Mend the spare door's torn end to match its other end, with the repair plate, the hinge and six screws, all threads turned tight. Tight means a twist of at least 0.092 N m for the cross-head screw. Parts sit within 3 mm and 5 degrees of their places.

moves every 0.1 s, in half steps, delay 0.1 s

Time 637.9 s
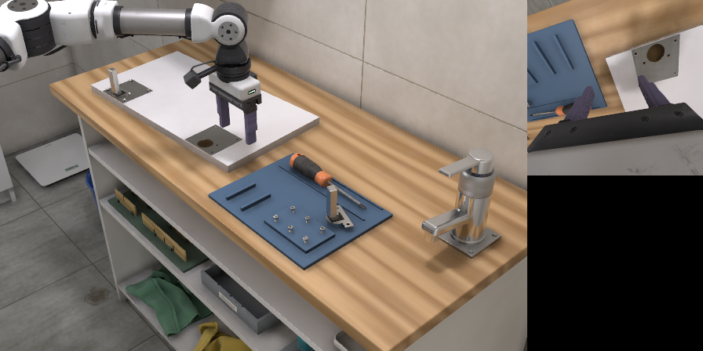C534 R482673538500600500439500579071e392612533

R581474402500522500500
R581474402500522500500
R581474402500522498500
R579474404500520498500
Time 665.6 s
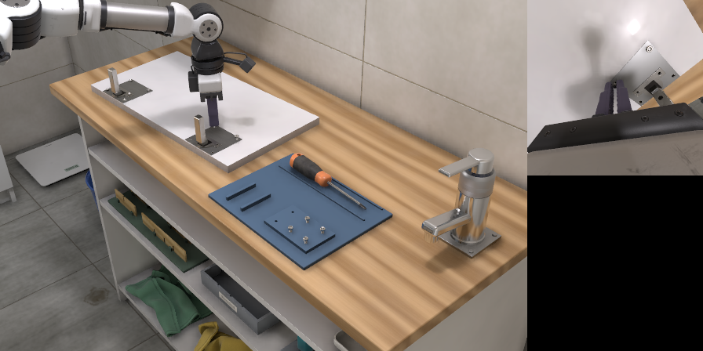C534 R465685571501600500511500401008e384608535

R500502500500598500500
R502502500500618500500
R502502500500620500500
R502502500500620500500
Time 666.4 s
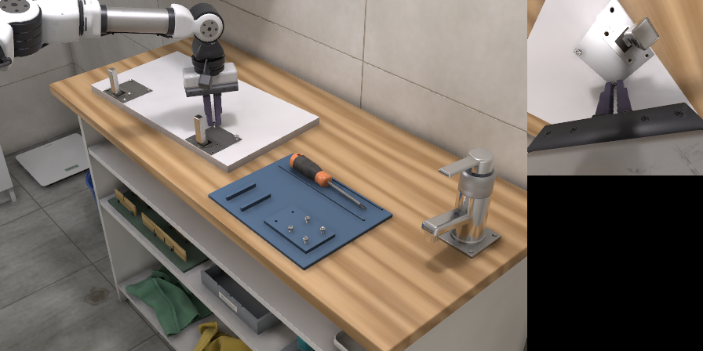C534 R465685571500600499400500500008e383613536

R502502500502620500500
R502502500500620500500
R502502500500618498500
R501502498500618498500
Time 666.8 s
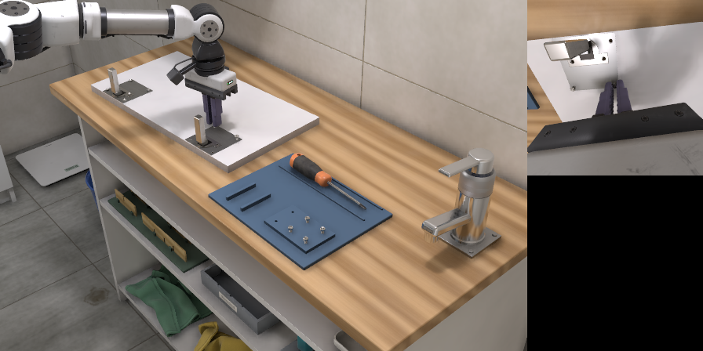C534 R465685571500600500437500578008e382615536

R501502498500620500500
R501502498500620500500
R501502498500620500500
R501502498500618500500
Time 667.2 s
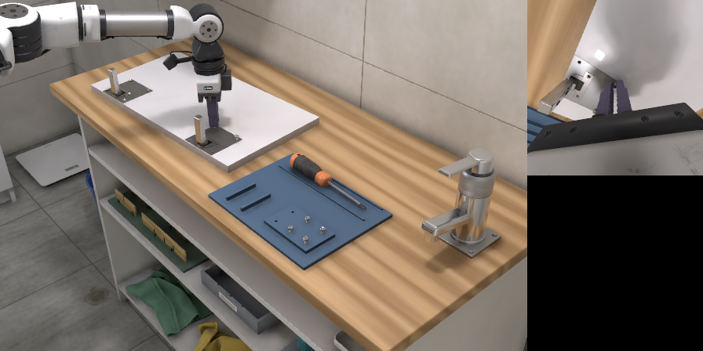C534 R465685571500600500510500599008e382616537

R501502498498618500500
R501502498498620500500
R501502498500620500500
R501502498500618500500
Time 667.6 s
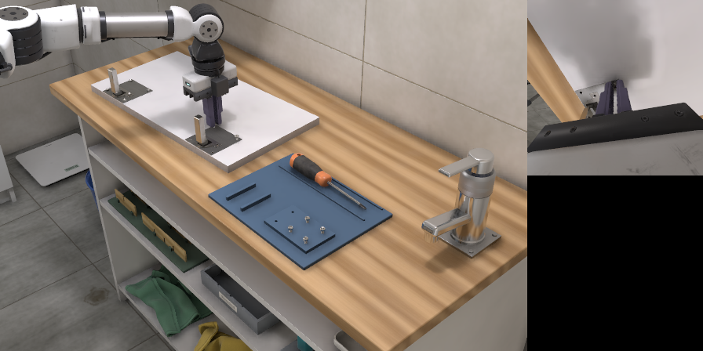C534 R465686571500600500589500545008e382617537

R501502498500618500500
R501502498498620500500
R501502498498620500500
R502502500500620500500
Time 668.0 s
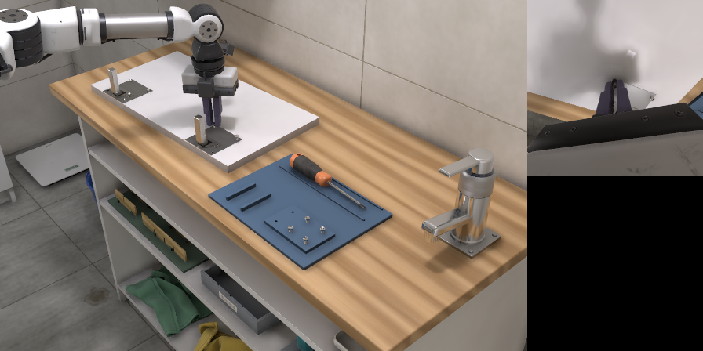C534 R465686571500600500591500460008e382619537

R502502500500614500500
R502502500500582500500
R502502500500548500500
R502502500500522498500
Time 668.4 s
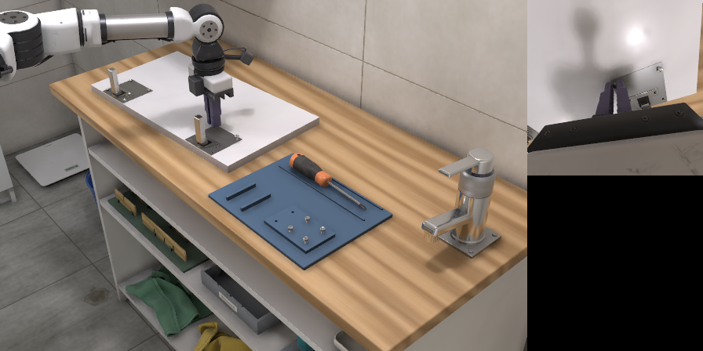C534 R465686571500600500550500414007e382619537

hold
R502502500500500500500
hold
R502502500500500500510
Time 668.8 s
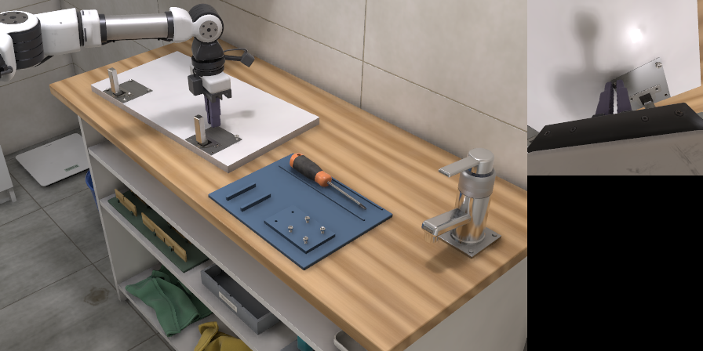C534 R465686571500600500548500412008e382619537

R502502500500500500505
hold
hold
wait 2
R498498500
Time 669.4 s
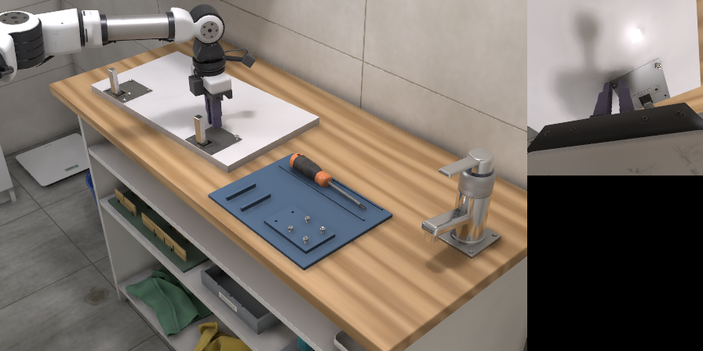C534 R465686571500600500547500412013e382619537

R498492500
R500486500500496500500
R503474495500486500500
R509464485500474500500
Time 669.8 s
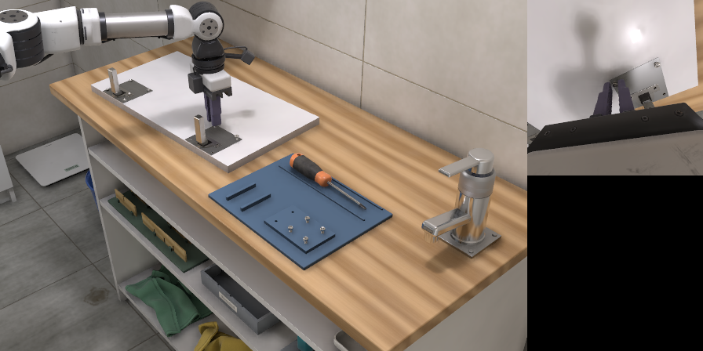C534 R465684571500600500550500413013e382619537

R523464459500460500500
R539472431500450500500
R551484407500442500500
R560494393500434500508
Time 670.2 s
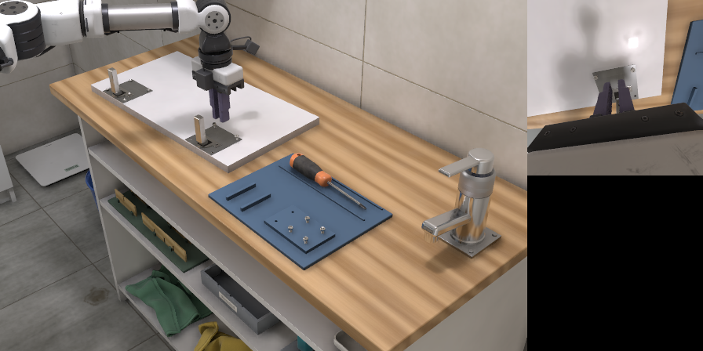C534 R473677557500600500578500438013e385613536

R565500385500426500500
R565498385500420498500
R563498386498414499500
R562498384498408500500e565502472
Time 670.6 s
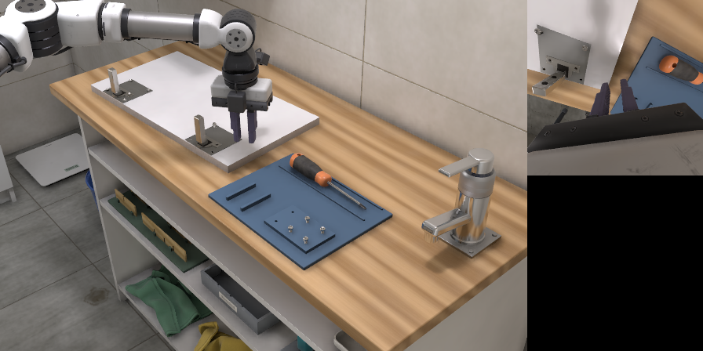C534 R487676533501600500600499491021e396611531

R564500383498408500500e570502466
R565500385500410500500
R562498390500412500500
R558500393500418498500
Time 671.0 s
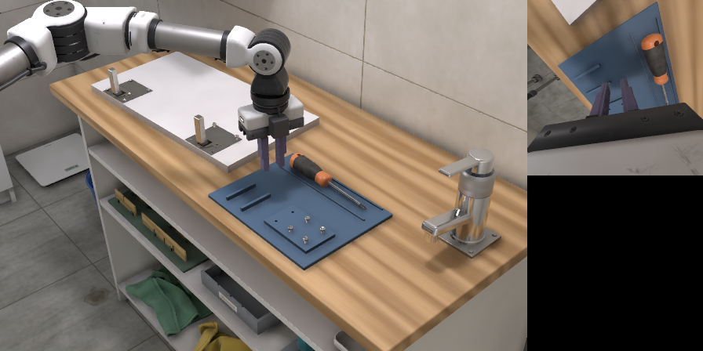C534 R499676511500600500587500548021e408611526

R552502403500426498500
R545506417500434500500
R536518436500442500500
R526530455500450498500
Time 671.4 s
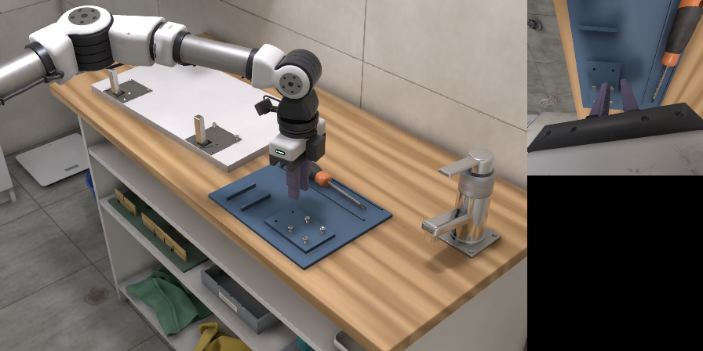C534 R511678490500600500546500589021e424611513

R515532476500462498500
R506528490500476500500
R501516498500488500500
R500506500
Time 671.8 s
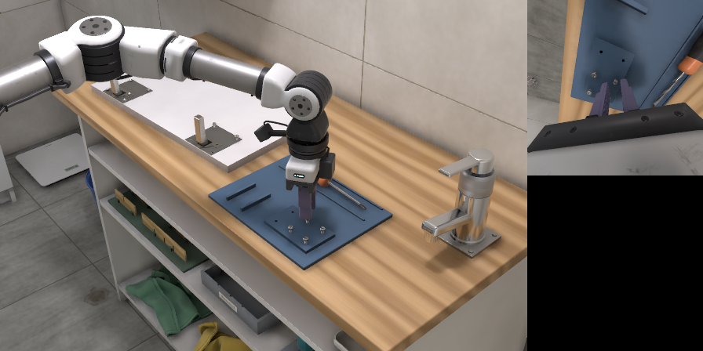C534 R513684486500600500527500596021e426614511

hold
hold
R500508500
R500514500
R498514500
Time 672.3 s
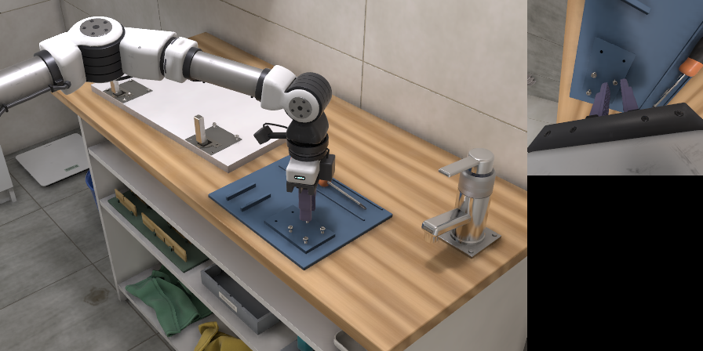C534 R513684486500600500527500596021e426614511

R498510500
hold
hold
R502500500500500500479
